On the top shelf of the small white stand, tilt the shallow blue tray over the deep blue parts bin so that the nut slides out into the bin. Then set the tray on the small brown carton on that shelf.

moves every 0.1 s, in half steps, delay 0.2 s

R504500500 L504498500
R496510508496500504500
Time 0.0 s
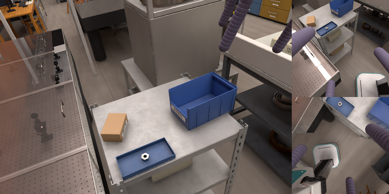C538 R538548341470595507478486596116e547538253 L473565230527551581596486477116e470583096

R486526520488500508500
R476546532482500514500
R466564540478502520500e496500546
R460574540474502522500e490506552
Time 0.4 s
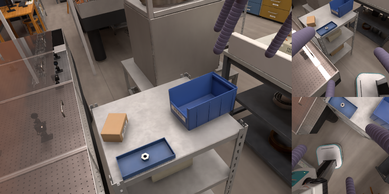C538 R536552343466594501478491597116e547537255 L473565230527551582596486477116e470583096

R454578538474502522500e486508554
R452580532476504522500e482512548
R452582526478506520500e474516544
R452584522482506518500e468520538
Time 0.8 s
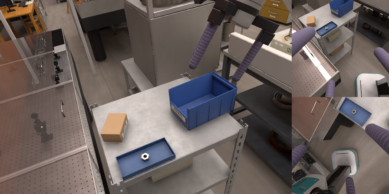C538 R525569352451586484480507598116e546538266 L473565231527551581596486477116e470583096

R450586520484508516500e462524536
R450586516486508512500e458530532
R450586514486508510500e456532530
R452588512488508508500e454534528
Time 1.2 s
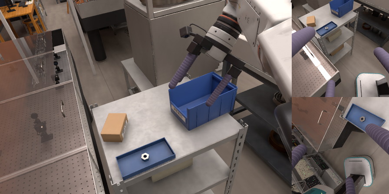C538 R514589357440576475483519597116e540542275 L473565230527551582596486477116e470583095

R454590510490510506500e452538526
R454590510490510504500e452542524
R454590510490508504500e454544526
R454590510492508502500e456546524
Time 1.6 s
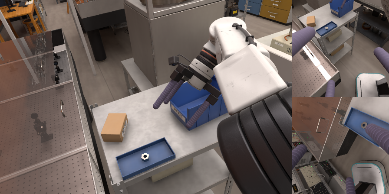C538 R502609360434570472488527595116e530549281 L473565231527551581596486477116e470583095

R456592510492510502500e456548522
R458588508492510502500e460548522
R462580508494510500500e464546520
R468568506496508500500e470542516
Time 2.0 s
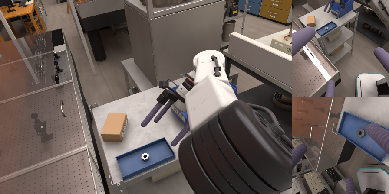C538 R492630363431567471494534594116e521559287 L473565230527551581596486477116e470583095

R476552504496506500500e476534512
R486530502498504500500e484522506 L502498498
R496510500
hold
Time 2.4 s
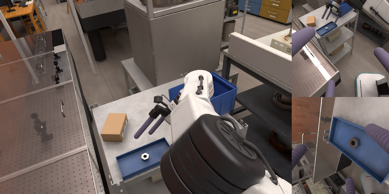C538 R485644364430566472498538593116e515567291 L473565231527551581596486477116e470583095

hold
hold
hold
hold
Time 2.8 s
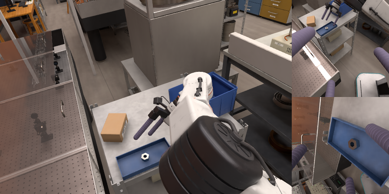C538 R485645364430566472499538593116e514568291 L473565230527551582596486477116e470583095

R504496498
hold
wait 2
R490510496
R480520492500502502500
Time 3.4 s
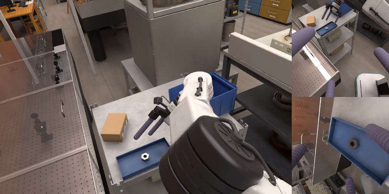C538 R485645364430566472499538593116e514568291 L473565230527551581596486477116e470583095

R480526492
R484526492e482522498
R488524494e484522498
R492522496e488518500
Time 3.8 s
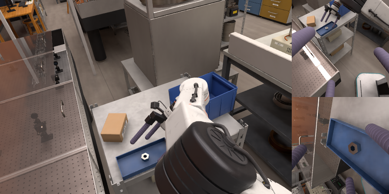C538 R481650363429565473499538593116e512570290 L472565230527551581596486477116e470583095

R494518496e490516502
R496514496
R498514496
R498510498
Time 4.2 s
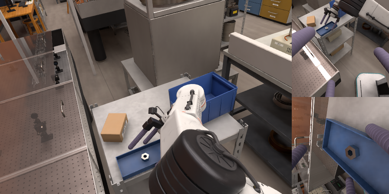C538 R478655362429565473499538593116e510574290 L473565230527551581596486477116e470583095

R500504498
hold
hold
R502498500500500500476
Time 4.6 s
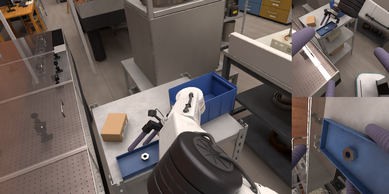C538 R478657361429565473499538593116e509575290 L473565230527551581596486477116e470583095

hold
hold
hold
R502494498
R502478498
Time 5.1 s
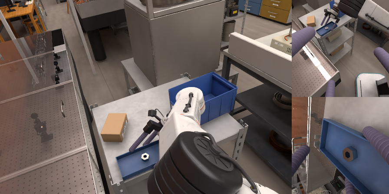C538 R478657361429565473499538593106e509575290 L473565230527551581596486477116e470583095

R502458500e506484490
R502436498e512476488
R502424498e518468486
R504428500e520470488
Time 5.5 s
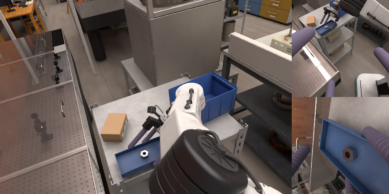C538 R478651361429565473499538593105e510573289 L472565231527551581596486477116e470583095

R504442500e516476492
R502466500
hold
hold
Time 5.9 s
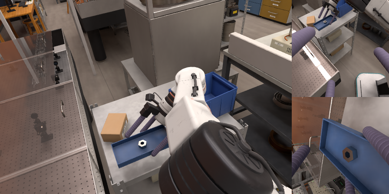C538 R478637361429565473499537593105e514566286 L473565230527551582596486477116e470583095

hold
R510472504500504500500
R522448512500508500500
R544438526500518500500e520476498
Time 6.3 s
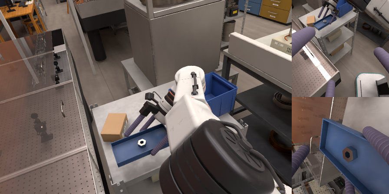C538 R478636362429565473500538593105e514565286 L472565231527551581596486477116e470583095

R562440542500526500500e520480500
R574446552500532500500e522482506
R582454558500536500500e522484510
R586462562500536500500e518488514
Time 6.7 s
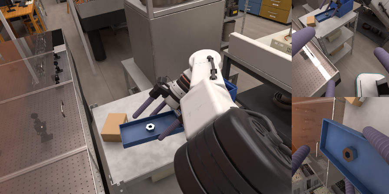C538 R488623369426566485515538591105e519559285 L473565230527551582596486477116e470583095

R588468562500534500500e516494520
R590474562504530496500e512500522
R592476562510526492500e506506524
R594478562516518486500e500512530
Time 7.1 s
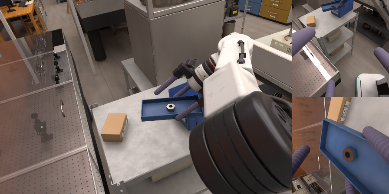C538 R508616383425566505539538584105e524556288 L473565231527551581596486477116e470583095

R592482562522508480500e498520534
R588486560526502476500e496524538
R582488558528498474500e494528538
R572488552528492474500e492530538
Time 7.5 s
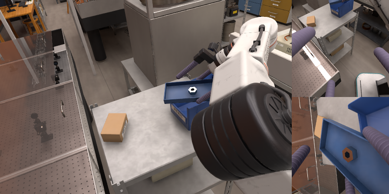C538 R528612397435573522551521583105e526558295 L473565231527551581596486477116e470583095

R562492546526490474500e492532536
R552494542528488476500e488532530
R542494536528486478500e486534524
R532496530528484480500
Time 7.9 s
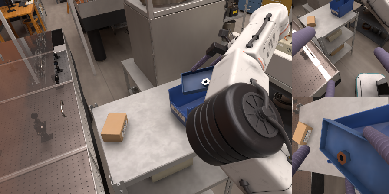C538 R543610409448578534547494588105e526564303 L473565231527551581596486477116e470583095

R524496524528482480500
R518496520528482482500
R510498514528482484500e476532506
R504498508528480484500e474534502
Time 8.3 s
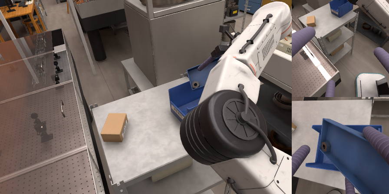C538 R550610416455578544533468589105e523570308 L473565231527551581596486477116e470583096

R500498504528478486500e476530498
R498500502526478488500
R498500502528480488500
R498498500528480490500e488504486
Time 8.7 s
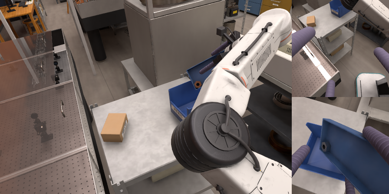C538 R550610418456573553514447584105e519576308 L472565231527551581596486477116e470583096

R498498496528480492500e498484480
R498498494530480492500e502474478
R500498494532480492500e506470476
R500500492532482492500e510468478
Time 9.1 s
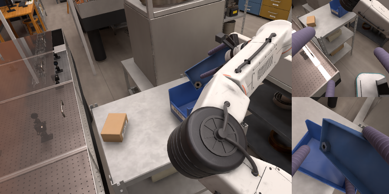C538 R549611419453564561496429571105e517576306 L473565231527551581596486477116e470583096

R498500492532484494500e512466478
R498500492534486496500e518464480
R502500492534486496500e524462482
R502500490536488496500e530460486
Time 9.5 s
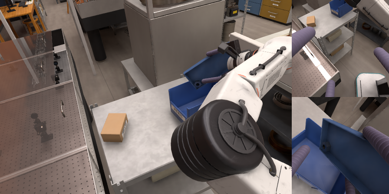C538 R548612418447550569484415550105e519569301 L473565231527551581596486477116e470583095

R502500490536490498500e536460490
R502500490536492498500e542460494
R502500490536492498500e550460500
R502500490536494498500e558460506
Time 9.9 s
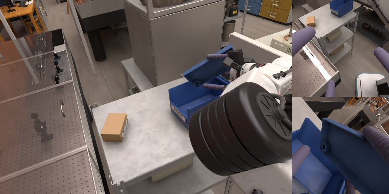C538 R549612416442531575479405523105e526560298 L473565231527551581596486477116e470583095

R502500490536496500500e568460510
R502504492530496500500e592456514
R502506492524498500500e608456516
R502502494514498500500e574474510
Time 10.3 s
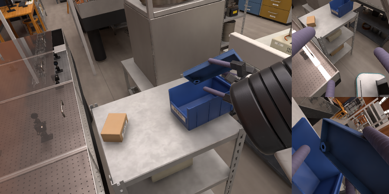C538 R548613414439511579477403496105e539551298 L473565231527551581596486477116e470583096

hold
hold
R498498496502500500500
R500498496
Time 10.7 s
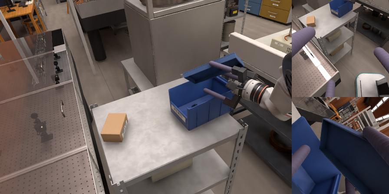C538 R549614414438504579477403487105e555544300 L473565231527551581596486477116e470583096

hold
hold
hold
R502496498
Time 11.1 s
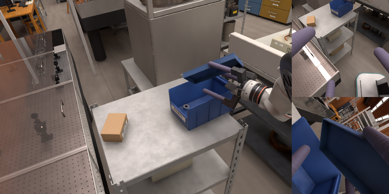C538 R548614414439503579477404487105e555544301 L473565231527551581596486477116e470583096

hold
R502496496
hold
hold
hold
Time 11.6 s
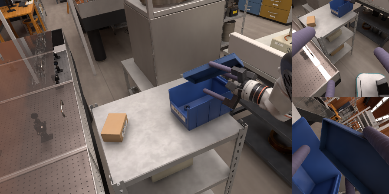C538 R548614414439504579477404487105e555544300 L473565231527551581596486477116e470583096

R500480498492500500500
R496464498482498500500
R488462494474498500500
R482470492468498500500
R476474492466500498500
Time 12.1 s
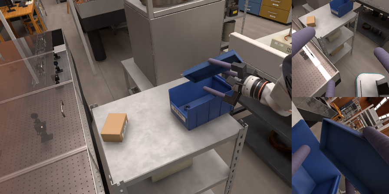C538 R548611414438509578478403493105e553543296 L473565231527551581596486477116e470583096

R470478492464500498500e468500462
R460480492464500500500e468504468
R452482492464502500500e472504474
R446486490464504500500e470506476
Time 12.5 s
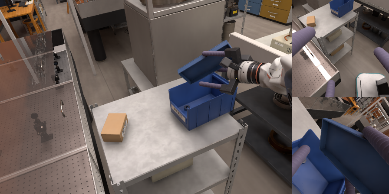C538 R542605412437530572477405519105e547541287 L473565230527551581596486477116e470583096

R440490488464506500500e470510482
R432496488464508502500e468514486
R428500488466510502500e466516492
R426506488466510502500e466518496
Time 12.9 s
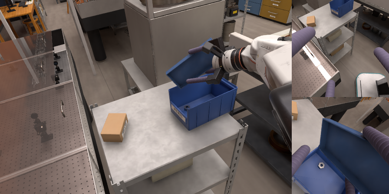C538 R530603411439549562478414546105e541543281 L473565231527551581596486477116e470583096

R424510488466512504500e466520502
R426512488468516506500e468522504
R428512488468518506500e470522504
R430514490470520506500e472522508
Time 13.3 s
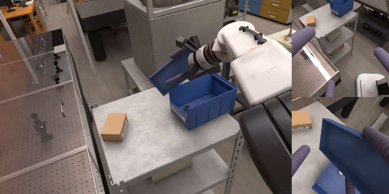C538 R513605408443564552484430569105e534546280 L472565231527551581596486477116e470583095

R434516490472520508500e472522510
R436516490472522510500
R438516490474524510500
R440518492476524510500
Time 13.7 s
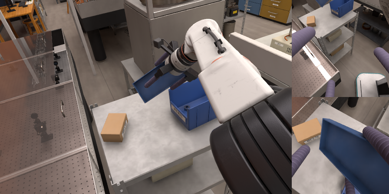C538 R496609406447573543499448586105e528551281 L473565230527551581596486477116e470583095

R440516492476526512500
R442518492476526512500e474526510
R444518492478526512500e474528510
R444518492478526514500e478524510
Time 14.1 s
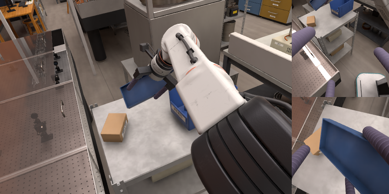C538 R482614405449577538519467592105e524555283 L472565230527551581596486477116e470583095

R446516494480528516500
R450518494482528518500
R454518494482526518500
R456518494482524518500
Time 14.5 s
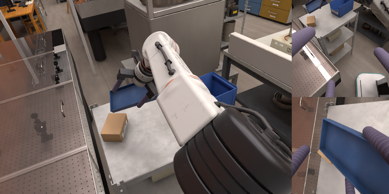C538 R469618404449579535541486590105e519560284 L472565231527551581596486477116e470583095

R460518494482524520500
R462520496482524522500e486518506
R466520496484524522500
R470520496486520522500
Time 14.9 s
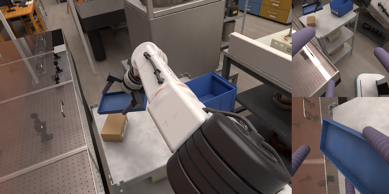C538 R458623402445576535559506581105e517562285 L472565230527551581596486477116e470583095

R476516496488518522500
R478518498488516520500
R480524498490512518500
R484534496492508514500e490518512
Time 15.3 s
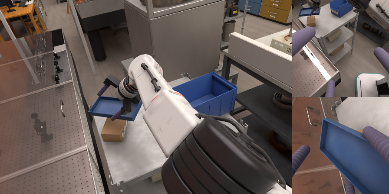C538 R451628402438570536568526568105e515564286 L472565230527551581596486477116e470583095

R490540498496504510500
R496538498
R502532498
R504524498
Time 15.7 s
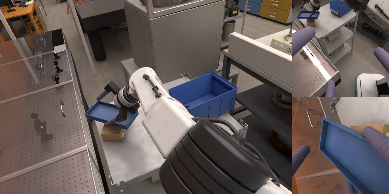C538 R447636402433565536570537561105e514566288 L472565230527551581596486477116e470583095

R504518498
R502514498
R502512498498500500500e490516504
Re490514502
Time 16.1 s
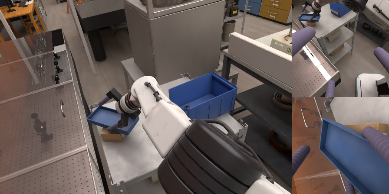C538 R447642402433565536569537561105e514568289 L473565230527551581596486477116e470583095

hold
hold
hold
R502498500500502500510
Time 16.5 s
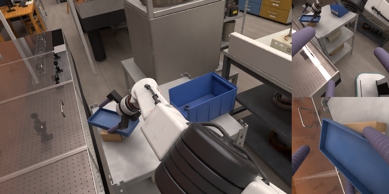C538 R446644402433566535569538561105e513569289 L472565230527551581596486477116e470583095

hold
hold
hold
hold
hold
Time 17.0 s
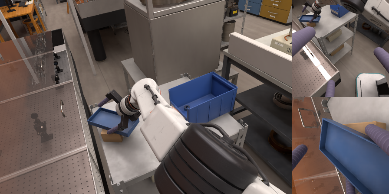C538 R446644402434566536570538560116e512569289 L473565230527551581596486477116e470583095

R506488498
R514470494
R522450488
R528436484
R534424480e518468474
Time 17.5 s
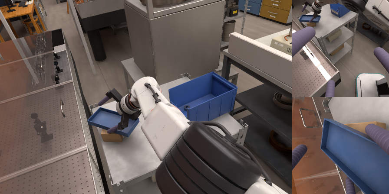C538 R447642401434566536570538561116e513567288 L472565231527551581596486477116e470583095

R538418478e520468470
R540418478e524466472
R540422478e524468472
R538432482e522474478
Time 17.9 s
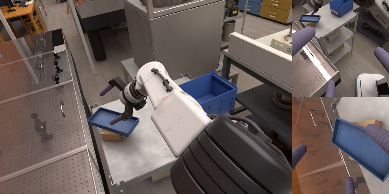C538 R454626397433565536570538560116e519559282 L473565230527551581596486477116e470583095

R532446484500498500500e518482484
R522464490
hold
R502496500
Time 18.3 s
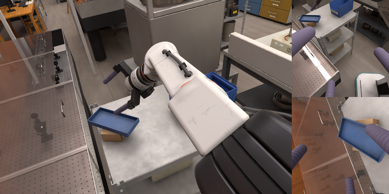C538 R462611393433565536570538561116e524552275 L473565230527551581596486477116e470583095

hold
hold
hold
hold
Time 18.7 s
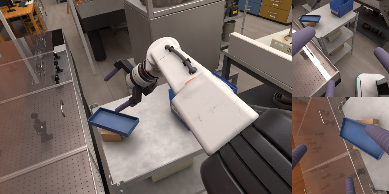C538 R463609393433566536570538561116e525552275 L472565230527551581596486477116e470583096

hold
hold
hold
hold
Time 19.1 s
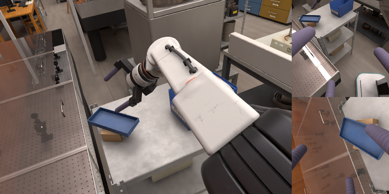C538 R463609393433565536570538561116e525552275 L473565230527551582596486477116e470583095

hold
hold
hold
hold
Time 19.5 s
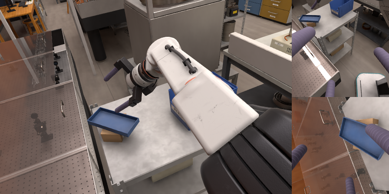C538 R463609393433565536570538561116e525552275 L472565230527551581596486477116e470583095

hold
hold
hold
hold
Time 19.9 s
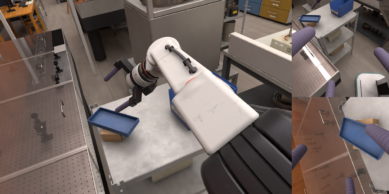C538 R463609393433565536570538561116e525552275 L473565230527551581596486477116e470583095

done
